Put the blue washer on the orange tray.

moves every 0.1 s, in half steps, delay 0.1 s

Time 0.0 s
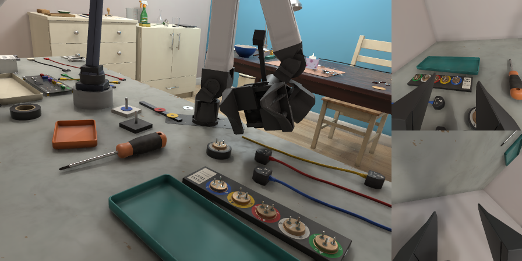C523 R371539373549557434581443512075 L523539372456520412415524548075

hold
L491500500499504494500
L480498502498508488500
L463496503493516474500
L447496504490522462500
L430496507486532450500
L418498509482540439500
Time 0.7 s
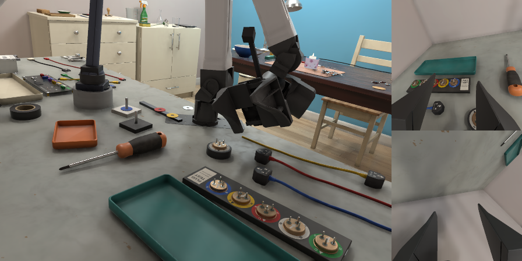C523 R371539373549557434581443512075 L516538373451524416427540555075

L408502515477548430500
L403504519473554426500
L406504525471556427500
L409506530467556429500
L416506538464556431500
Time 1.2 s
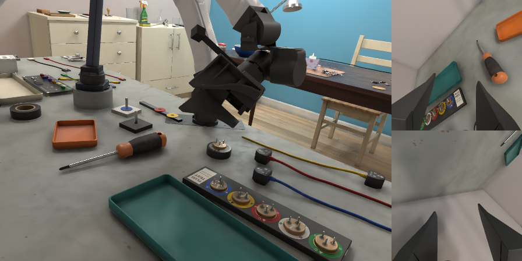C523 R371539373549557434581443512075 L495538377438541434486577562075

L420508542460558433495
L426506548457560435500
L432500551453560439490
L437496556447562445500
L443496559445562450494
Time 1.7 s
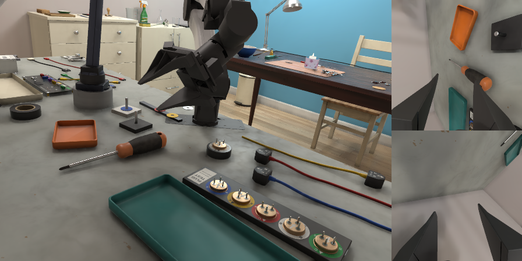C523 R371539373549557434581443512075 L476541390434558452551581528065

L449494560442562457500
L453490563439564461495
L452490566438568466500
L453496567441568469495
L457508572444566469500
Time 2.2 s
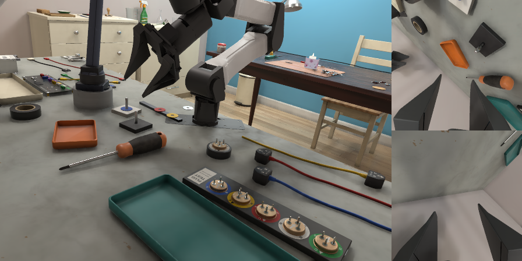C523 R371539373549557434581443512075 L466544408433565464574555461049

L462516576446562473495
L471522571450556480500
L480524564455548484500
L488524552462538489500
L493524550470530491500
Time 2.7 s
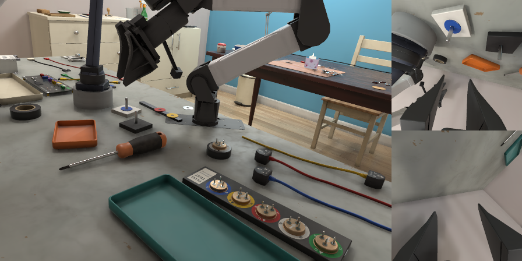C523 R371539373549557434581443512075 L461550424433567469551513415044

L496520539481522495500
L498518526488514495500
L499512514
L499510507500500500500
hold
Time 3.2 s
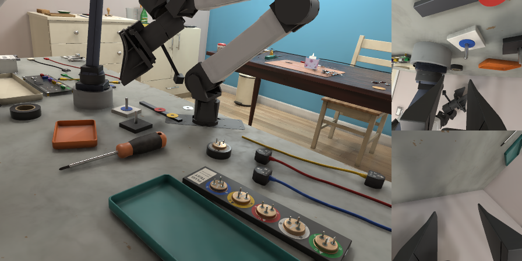C523 R371539373549557434581443512075 L461553430431566470538498408044

hold
L501508502
L505512497503496498500
L510518494504494495500
L513526490510490494500
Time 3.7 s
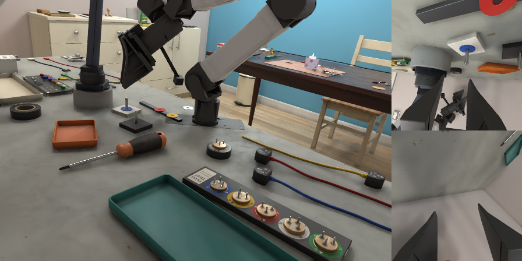C523 R371539373549557434581443512075 L461553430431566470537497407044

L513532490517486493495
L512542489518484492500
L508546493516484491500
L504544495513488495500
L501538497
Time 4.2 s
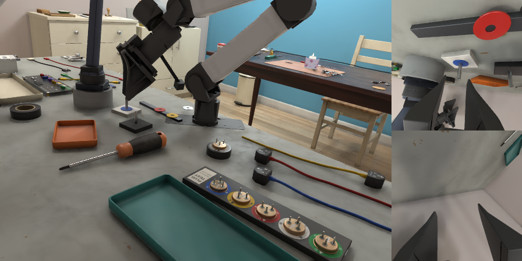C523 R371539373549557434581443512075 L464561428438573471544502410039

L499532498
L498524501
L498518501502498499500
L500516500
L502518499
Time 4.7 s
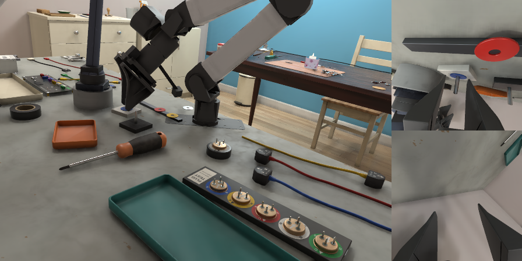C523 R371539373549557434581443512075 L463566427438574472546504411039

hold
L508522498500500496500
L512526498
hold
L521526497
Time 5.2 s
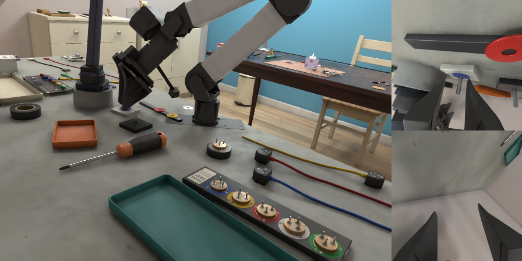C523 R371539373549557434581443512075 L461566427436571472546506412039

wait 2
L512508500497504490500
L503490501495506491500
L506482499493506492500
L509482500493508495500
L509496500
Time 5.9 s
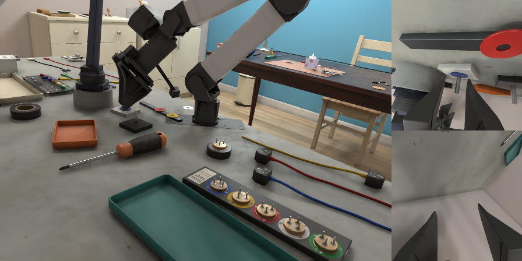C523 R371539373549557434581443512075 L462565427438573471544501410039

L506508499497504499500
L503512498
hold
hold
hold
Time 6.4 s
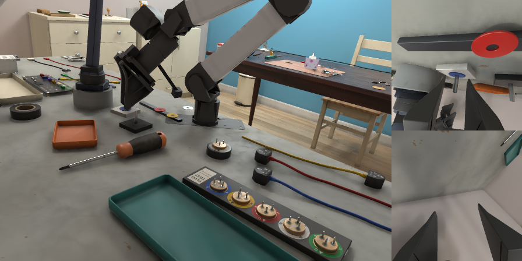C523 R371539373549557434581443512075 L463565427438573471543500410039

L503512498
L503516498
hold
hold
hold
L506510499498500497487
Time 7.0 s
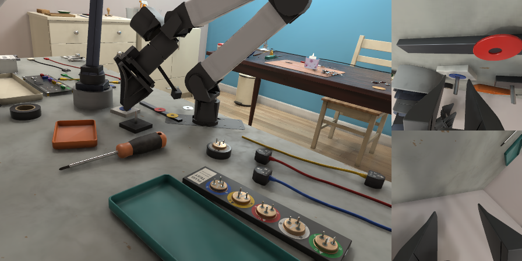C523 R371539373549557434581443512075 L462566427437572471543501410039

hold
hold
L506510499500502496496
hold
hold
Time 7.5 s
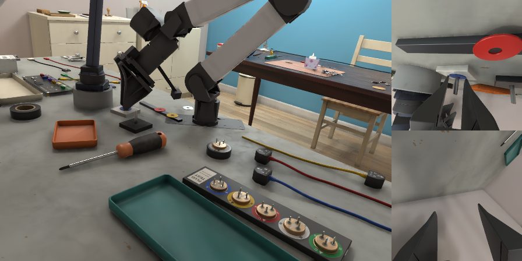C523 R371539373549557434581443512075 L462566427437572471543501410028

hold
L503492501499502498500
L498476501500502500500
L498458501
L496446500
L495440491
L491440480501498502500
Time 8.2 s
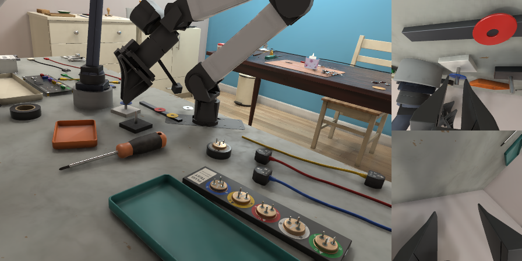C523 R371539373549557434581443512075 L462559427437572471542500409028

L478452457501488502500
L476468452501484502500
L483482466
hold
L492492498499500503500
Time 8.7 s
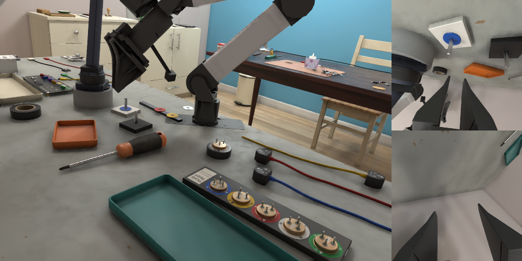C523 R371539373549557434581443512075 L459552419440573467549501413024

L493492499
hold
L501500502500500500514
L505502509
L512504514499502498500
L519508526499506498500
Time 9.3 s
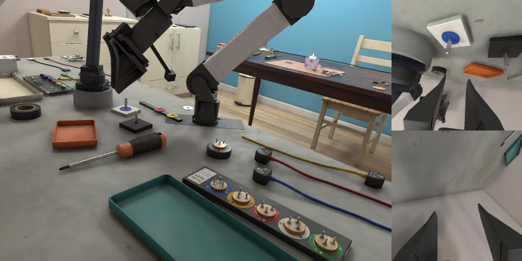C523 R371539373549557434581443512075 L460553420440572467549501413038

L524512535499510498500
L519526535
L513542527500506500500
L508550514
L503550505
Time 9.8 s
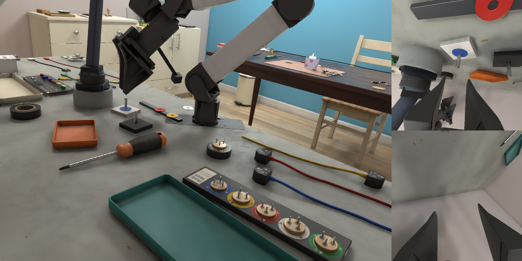C523 R371539373549557434581443512075 L463557427437572471543501410038

L501540502499500498500
L502534499
L500526500
L500522500
L500516500
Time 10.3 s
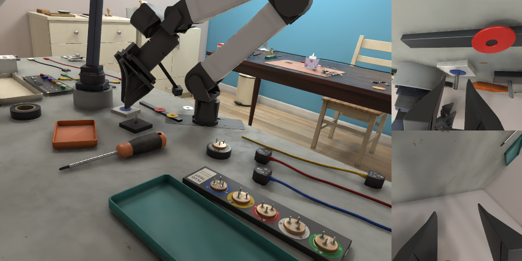C523 R371539373549557434581443512075 L463565427438573471543500410038

hold
hold
hold
L501508497
L499510498
hold
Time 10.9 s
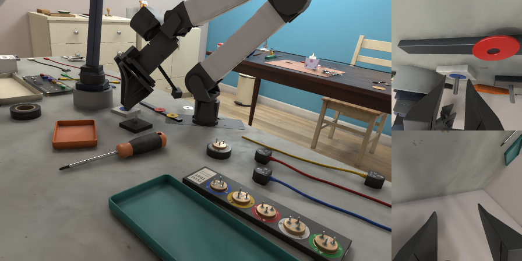C523 R371539373549557434581443512075 L462566427438572471543501410038

hold
hold
L505508497501500497487
hold
hold
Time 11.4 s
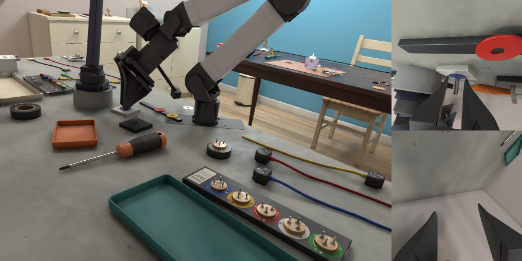C523 R371539373549557434581443512075 L462566427438572471543501410028

hold
L504508500499500498496
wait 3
L502498499
L498488501500500500500
L497478502
L494470501500500504500
L494464501
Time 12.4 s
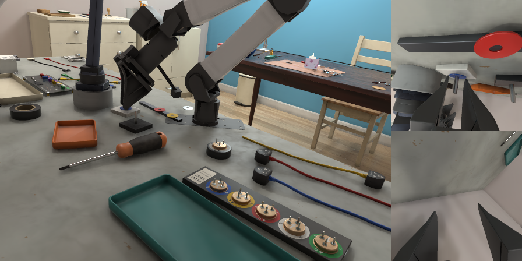C523 R371539373549557434581443512075 L462564427438573470543500410028

L496460500
L497456499
L497456499
L496460493
L494466485
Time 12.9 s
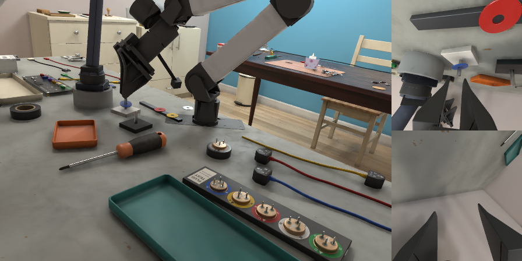C523 R371539373549557434581443512075 L462557427437572471543502410024

L495476487500500500500
hold
hold
hold
L506508503499500498514
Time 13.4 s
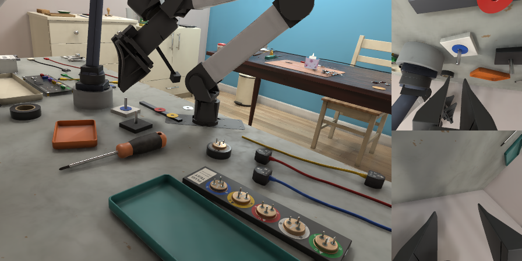C523 R371539373549557434581443512075 L461554425437572471543501410024

L512518505498500497500
L515530506
L514540508500500496500
L510544506
L506542503
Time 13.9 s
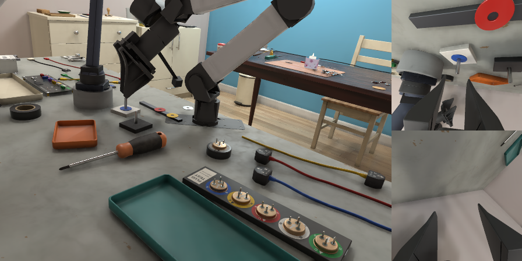C523 R371539373549557434581443512075 L463559427438573471543500410038

L503534501
L500528500
L498522501
L500518500
L502514499
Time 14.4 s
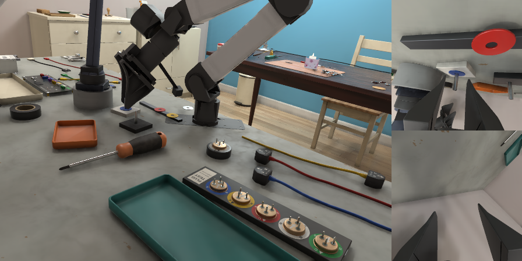C523 R371539373549557434581443512075 L463565427438573471543501410038

hold
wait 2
L499508498
L499512498
hold
L502510499499500498500
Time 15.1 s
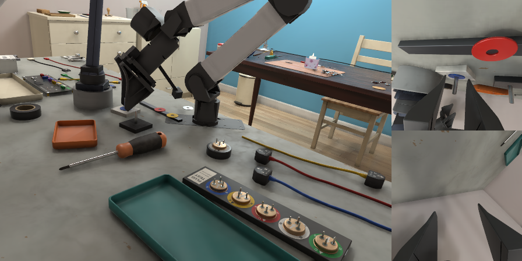C523 R371539373549557434581443512075 L463566427437572471543501410038

hold
hold
L508510498497500495500
L508510498495500496488
L508510498497500495500
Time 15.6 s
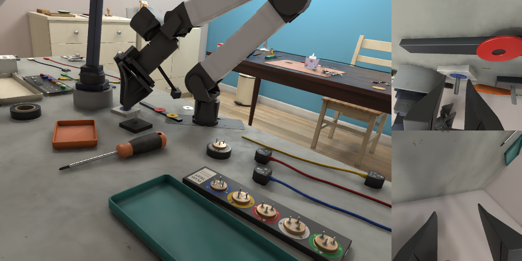C523 R371539373549557434581443512075 L462566427437572470544500410036

hold
hold
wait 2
L508500502502502495512
L505488502503504494500
L507486505503504496500
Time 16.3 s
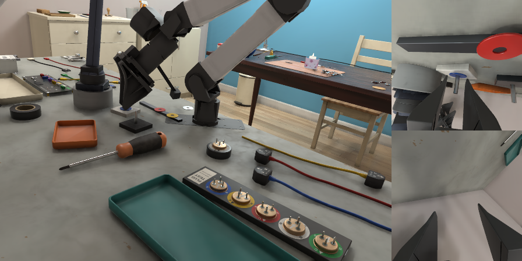C523 R371539373549557434581443512075 L463565427438573470543500410038

L503482505
L500490504
L497500504
L498506501
L502512499500500500500
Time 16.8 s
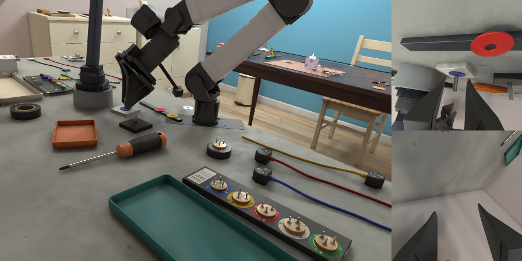C523 R371539373549557434581443512075 L463564428437572471542501409038

L508518498500500496500
L510520497499500494500
hold
hold
hold
L506512499500500496488
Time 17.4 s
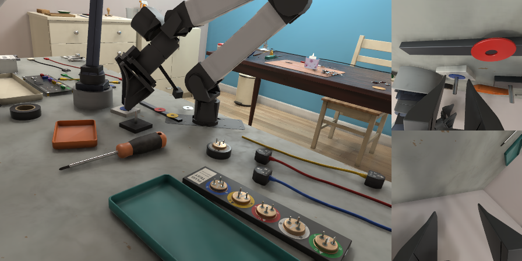C523 R371539373549557434581443512075 L463566427438573471543500410038

hold
hold
L508512498500500496497
L508512498500500496490
hold
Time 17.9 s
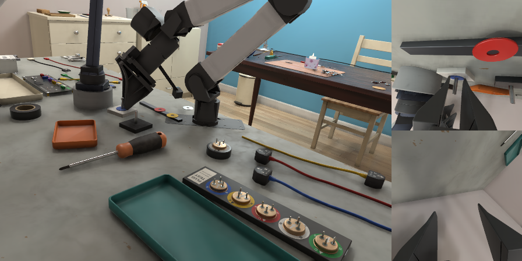C523 R371539373549557434581443512075 L463566427438573471543501410017

L512514498499500494510
hold
hold
hold
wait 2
L501498497501500497512
